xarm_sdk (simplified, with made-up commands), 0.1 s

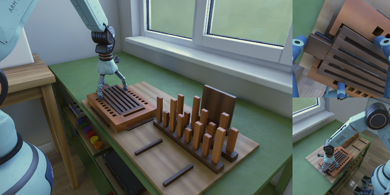R 405 266 72, 1 5 -100, 1 -100 -5, 131, tips 0 -75 147, 63 36 147, -63 36 147. Base. Camera 72 -510 466, 51 72 -47, 81 -59 -2
arm.set_servo_cartesian([404.7, 266.5, 72.0, -177.0, -0.5, 0.4])
arm.set_gripper_position(782)
arm.move_thumb(0.0, -75.0, 147.2)
arm.move_index(63.1, 36.0, 147.0)
arm.move_middle(-63.0, 35.9, 147.4)
base.move(0.0, 0.0, 0.0)

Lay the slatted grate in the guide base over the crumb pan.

arm.set_servo_cartesian([404.7, 265.9, 70.5, -180.5, -0.4, 0.5])
arm.set_gripper_position(774)
arm.move_thumb(0.0, -72.4, 148.1)
arm.move_index(62.5, 36.6, 147.1)
arm.move_middle(-62.6, 36.5, 147.4)
base.move(0.0, -0.1, 0.0)
